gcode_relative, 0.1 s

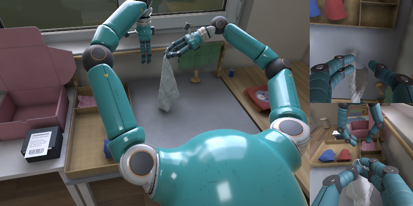R 583 25 275, 1 88 -48, 100 -1 0, 0, tips 0 -5 146, 12 5 148, -12 2 147. L 585 133 269, 0 0 -100, 100 0 0, 26, tips 0 22 145, 12 -21 146, -12 -21 147. Base. Camera -226 253 721, 74 -15 -65, -20 -98 0

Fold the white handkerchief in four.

T2 G91 G1 X0.0 Y0.0 Z0.0 A0.0 B0.0 C0.0 S26.9
